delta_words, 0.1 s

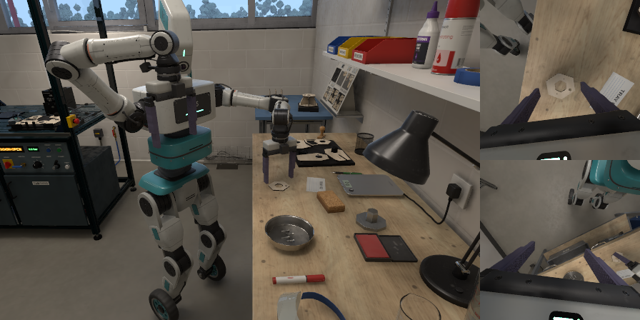R -196 286 816, 0 100 0, 62 0 79, 128. L 150 562 1071, 1 100 1, 93 -1 38, 105. Base. Camera 592, -1 41 91, 100 2 0

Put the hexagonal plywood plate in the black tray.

L right 2 down 13 ccw 1 B500500500
